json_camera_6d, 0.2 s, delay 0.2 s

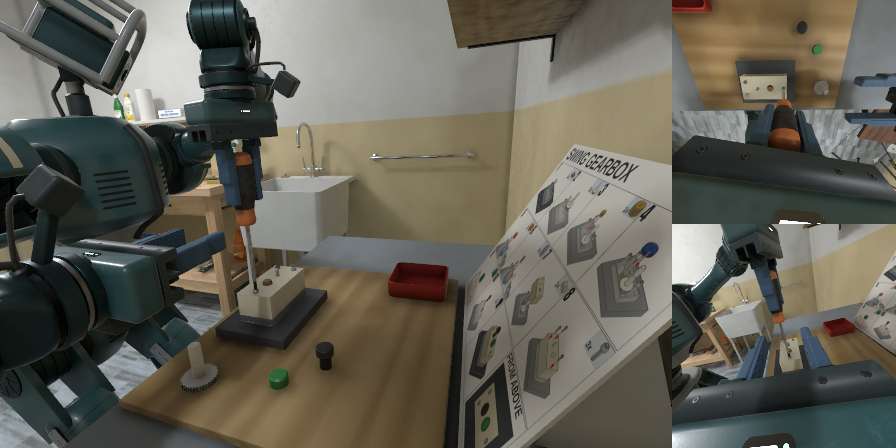R -157 19 376, 36 -27 89, 93 5 -36, 46. L -127 -42 472, 7 96 26, -57 25 -78, 29. Base. Camera 1159, -6 -96 -26
{"right": {"position": [-0.157, 0.019, 0.376], "rotation": [-0.050, -0.962, -0.269, 0.930, 0.053, -0.363], "gripper": 0.046}, "left": {"position": [-0.127, -0.042, 0.472], "rotation": [0.819, 0.092, -0.567, -0.570, 0.252, -0.782], "gripper": 0.029}, "base": [0.000, 0.000, 0.000]}

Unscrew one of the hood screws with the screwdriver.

{"right": {"position": [-0.157, 0.019, 0.376], "rotation": [-0.050, -0.962, -0.269, 0.930, 0.053, -0.363], "gripper": 0.046}, "left": {"position": [-0.126, -0.036, 0.474], "rotation": [0.766, 0.114, -0.633, -0.639, 0.242, -0.730], "gripper": 0.001}, "base": [0.000, 0.000, 0.000]}
